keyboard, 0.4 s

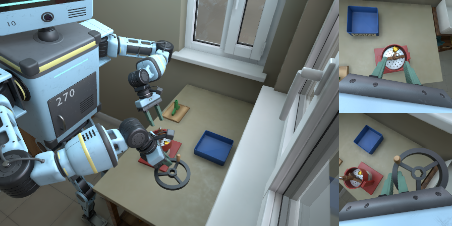R 5 640 494, 50 85 17, 32 0 -95, 13. L -46 675 747, 37 86 -36, -69 0 -72, 46. Base. Camera 877, 1 64 77, 100 -2 0

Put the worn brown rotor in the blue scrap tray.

R> x12 L> d19 f50 s19
